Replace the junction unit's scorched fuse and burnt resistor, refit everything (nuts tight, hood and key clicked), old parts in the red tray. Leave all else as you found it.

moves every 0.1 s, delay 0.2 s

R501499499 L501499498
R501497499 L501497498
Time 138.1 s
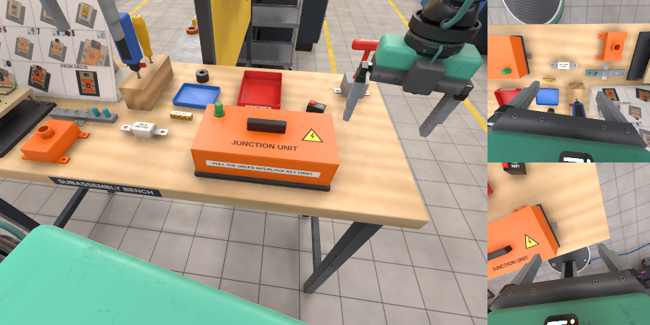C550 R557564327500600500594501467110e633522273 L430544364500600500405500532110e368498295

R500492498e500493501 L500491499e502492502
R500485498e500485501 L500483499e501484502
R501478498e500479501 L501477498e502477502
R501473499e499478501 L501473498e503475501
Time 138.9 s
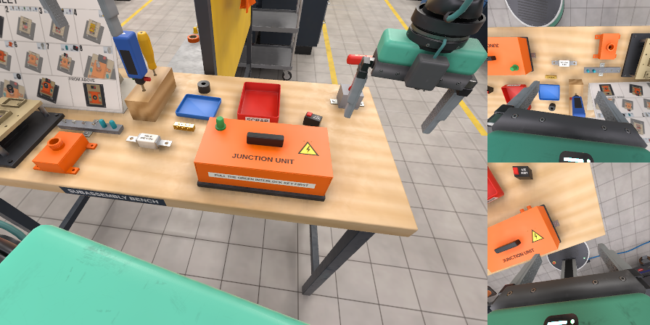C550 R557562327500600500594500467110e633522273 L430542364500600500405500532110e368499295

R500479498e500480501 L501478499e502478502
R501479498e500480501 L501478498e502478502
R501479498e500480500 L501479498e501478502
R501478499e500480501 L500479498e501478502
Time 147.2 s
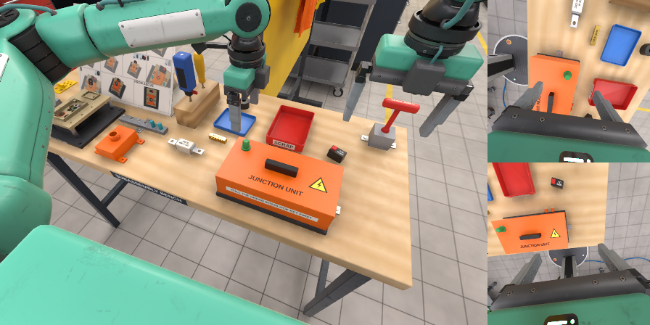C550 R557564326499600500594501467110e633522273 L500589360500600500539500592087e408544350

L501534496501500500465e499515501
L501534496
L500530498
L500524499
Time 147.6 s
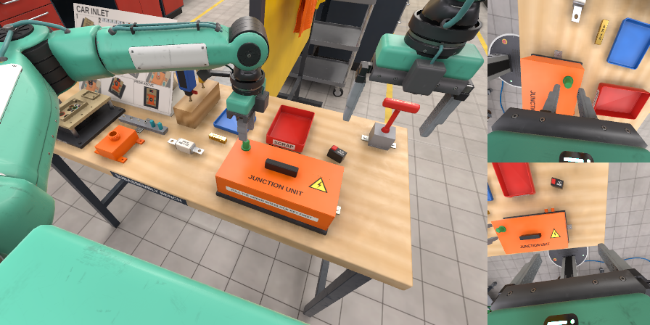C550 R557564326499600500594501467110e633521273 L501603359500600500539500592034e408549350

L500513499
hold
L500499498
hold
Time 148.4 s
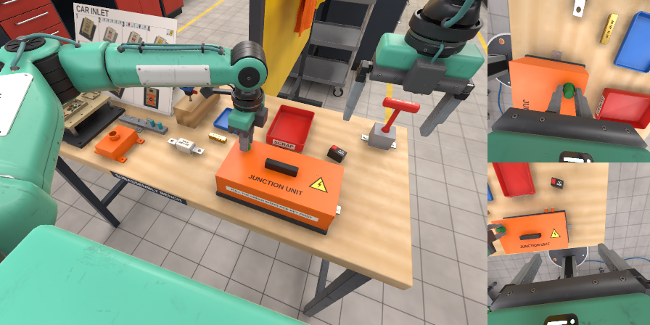C550 R557564326499600500594501467110e633521273 L501611359500600500539500592017e408554350

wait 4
L500499500
hold
hold
L500494500
L500488500
L500481500
L499475500
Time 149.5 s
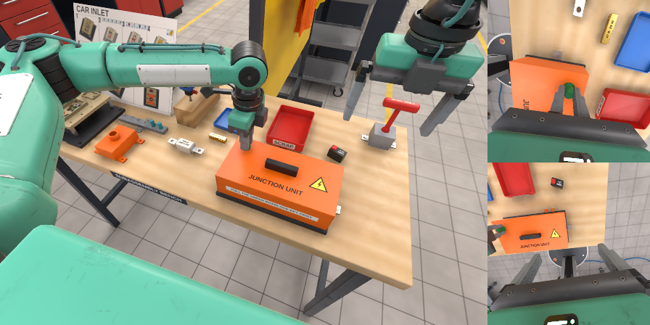C550 R557564326499600500594501467110e633521273 L501611359500600500539500592017e408554350

L491468500
L479465500
L460476501e465490485
L443493502e449497476
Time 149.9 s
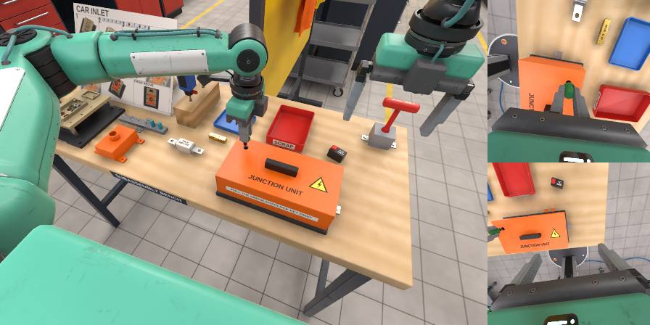C550 R557564326499600500594501467110e633521273 L499602359500600500539500592017e407550350

L434502502
L433506502
L436510502
L437514503
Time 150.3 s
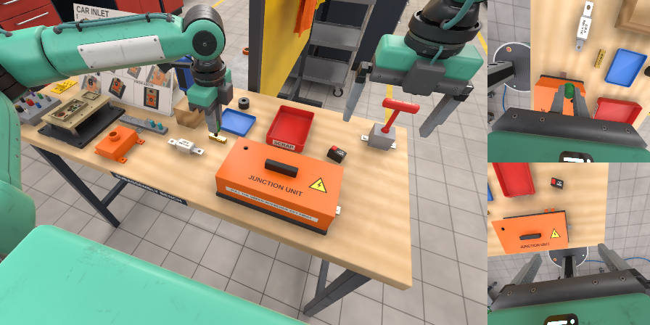C550 R557564326499600500594501467110e633522273 L478597361500600501539499592017e387549340

L439519502
L440523502
L440525502500500500500
L443526502
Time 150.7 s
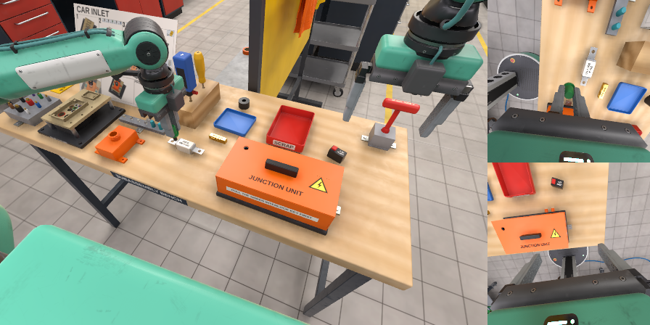C550 R557564326499600500594501467110e633522273 L451603362500600500539500592017e367553323

L460531501
L478536500
L492532500
L499523499
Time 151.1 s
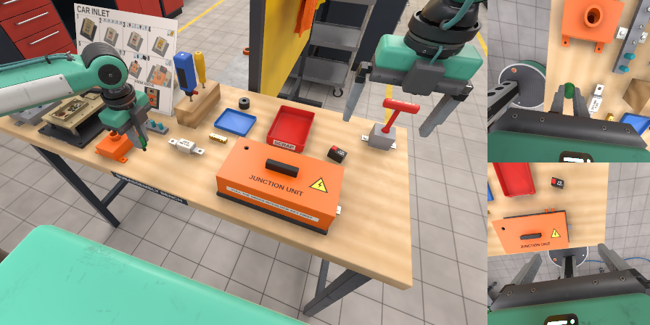C550 R557564327500600500594500467110e634522273 L429615364501600500539500592017e355556307

L501514498
L501508498
L501503499
hold
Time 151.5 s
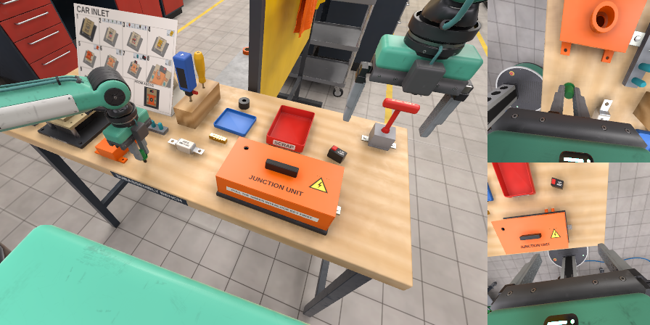C550 R557564326499600500594500467110e633522273 L426627364500600500539500592017e354558306

L501500499
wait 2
L500499499
L501499499500500500519
hold
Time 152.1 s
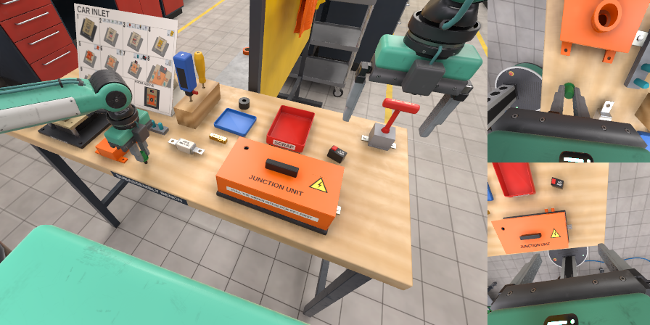C550 R557564327500600500594500467110e633522273 L426628364500600500539500592017e355558306

hold
L500498499
Le500497502
hold
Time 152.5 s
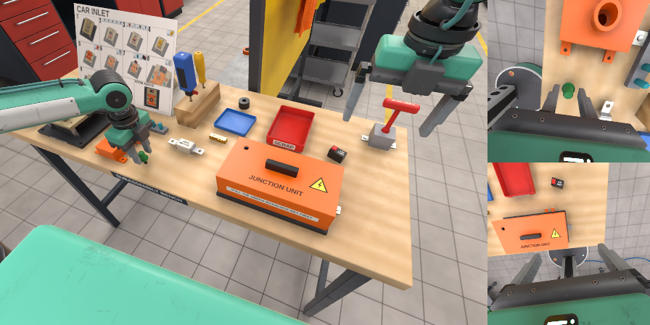C550 R557564327500600500594500467110e633522273 L427628364500600500539500592036e355558306

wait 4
L501499498
hold
hold
hold
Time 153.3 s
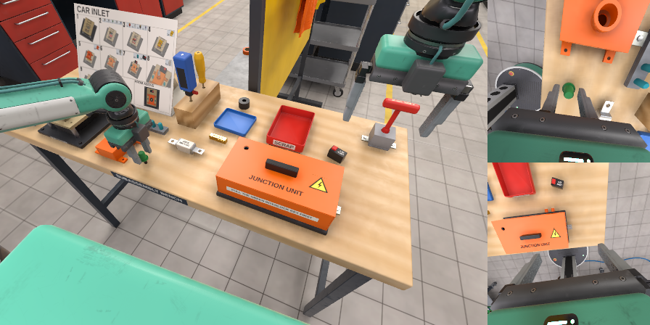C550 R557564326500600500594500467110e633522273 L426627364500600500539500592036e355557306

L501490499
L502480499
L505472498
L512467497500500500483
L525462497
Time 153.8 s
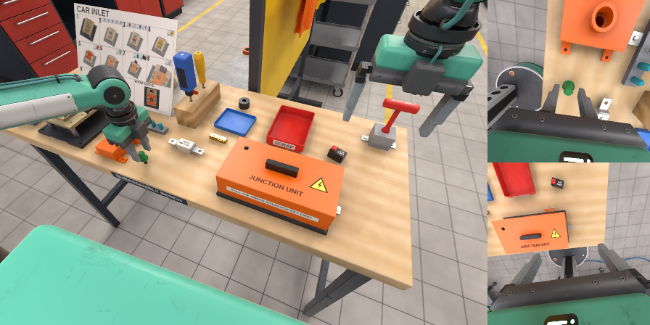C550 R557564326500600500594500467110e633522273 L427624364500600500539500592036e354557306

L537459497
Re499500501 L542459496500499500500e522490532
L540461495e524488531
L531469496e521489525
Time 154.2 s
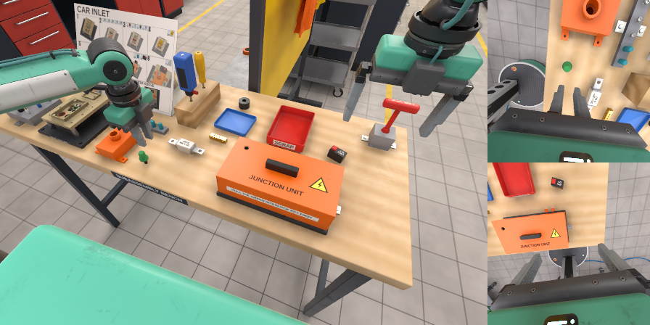C550 R557564327500600500594500467110e633522273 L436609363500600500539499592019e358555312

L521480497
L510490498
hold
hold
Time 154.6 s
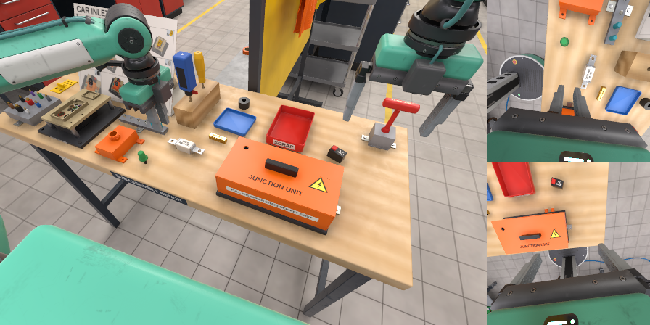C550 R557564326500600500594500467110e633521273 L449596362500600500538500592019e365550321

hold
R495505500500507500460
R489511503500516500460
R479520507500528500460
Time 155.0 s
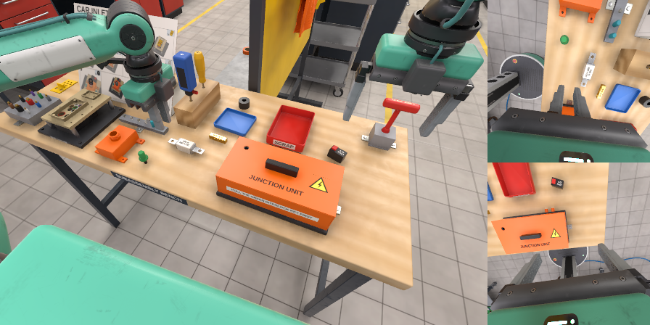C550 R557564326500600500594500467110e633521273 L450595362500600500538500592019e366550322

R471527509500538500460 L500499499
R466532511500546500476e474498526
R464534512501550500500e470497527
R462535512501552500500e467499528
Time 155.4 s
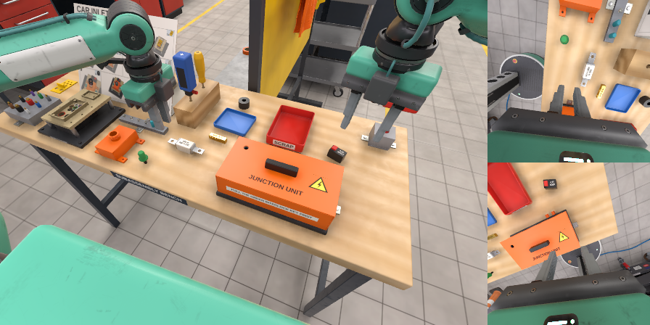C550 R549572330500600500576500435037e627522280 L450595362500600500538500592019e366550322

R462536512501551500500e466503528
R465533512501548500500e466503525
R470529511501542500500
R478522507501532500500
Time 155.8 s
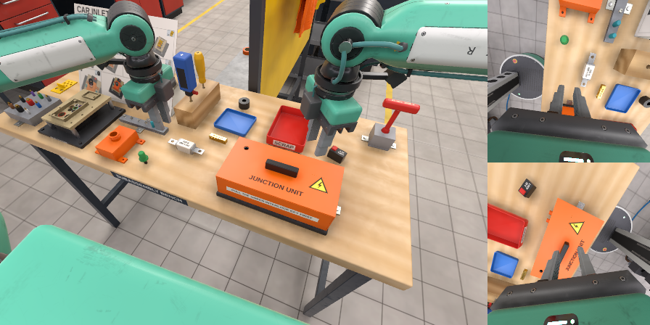C550 R533587335500600500512499401034e614521291 L450596362500600500538500592019e366550322

R486514504501521501500
R493506501501510501500
hold
hold
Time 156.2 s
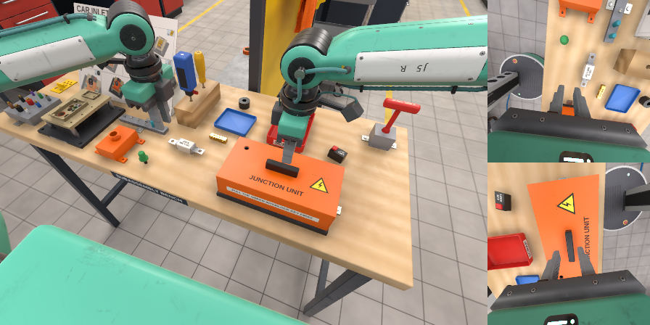C550 R523598339500600500462500407034e604522298 L450595362500600500538500592019e367550322

R501499499500500500500
R500500499
R499506498
R498514498
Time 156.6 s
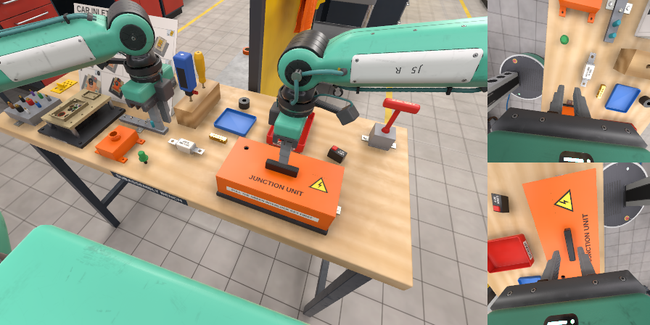C550 R523598340500600500461500408034e603522298 L450595362500600500538500592019e366550322

R498521498
R499524498
R500523498
R500517498
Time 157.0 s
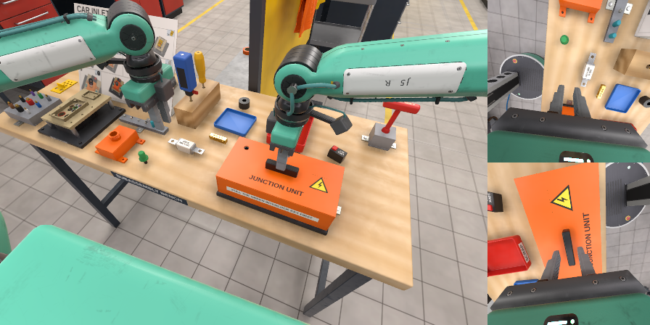C550 R522605340500600500461500408034e603525300 L450595362500600500538500592019e366550322

R501509498
hold
R501499499
hold
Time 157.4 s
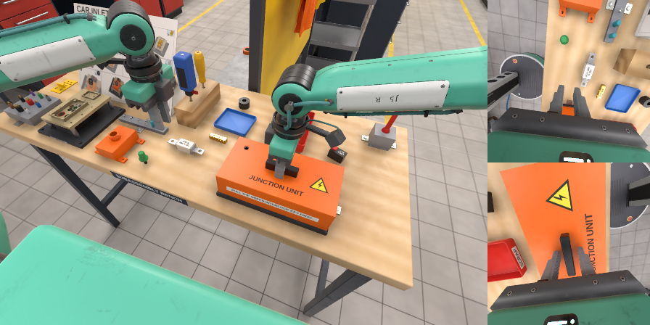C550 R522611339500600500461500408034e602529301 L450595362500600500538500592019e366550322

R500499499500501500500
hold
R501499499500500500466
hold
hold
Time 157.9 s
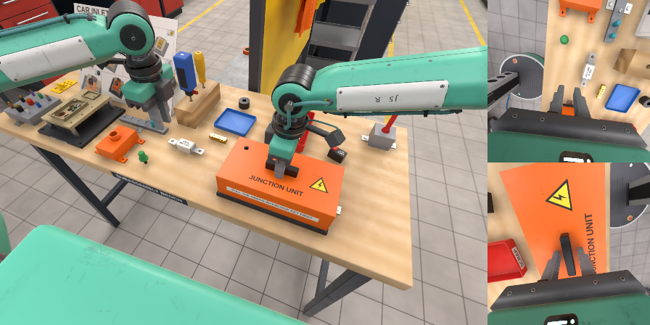C550 R521611339500600500461500408034e602530301 L450595362500600500538500592019e366550322

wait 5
R501498498
hold
hold
R501493498
R501488498
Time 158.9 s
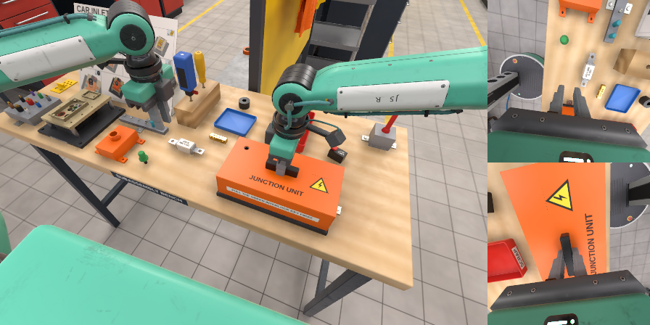C550 R522611339500600500461500408016e602529301 L450595362500600500538500592019e367550322

R501480498
R501474498e501486495
R500459499e501478492
R502446499501502500500e502474489
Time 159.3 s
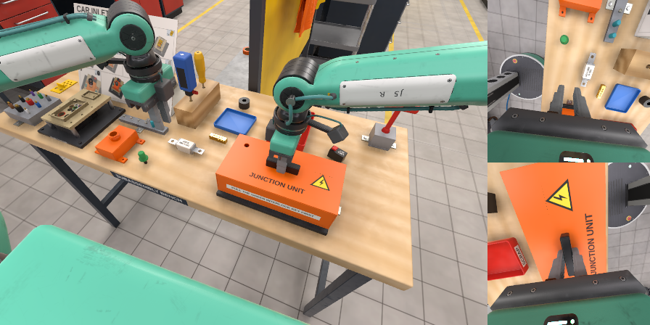C550 R522607339500600500461500408016e603528300 L450595362500600500538500592019e366550322

R511441496501507500500e510473483
R524446491500514500500e519474477
R541463486500523500500e531480470
R554482483500531500500e539487465
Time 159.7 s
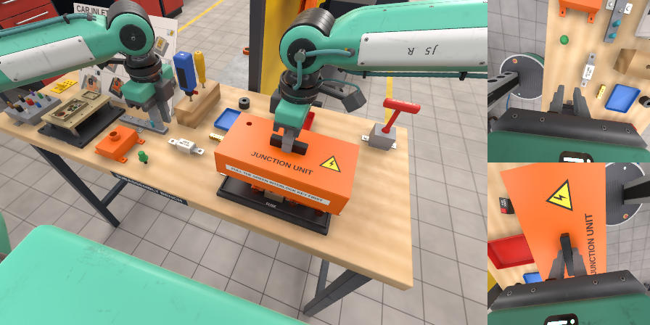C550 R525584338500600500454500411016e607514292 L450595362500600500538500592019e367550322

R559499481500534500500e542495463
R558507481500535500500e540500463
R556514481500535500500e537505464
R555518482500534500500e534508465
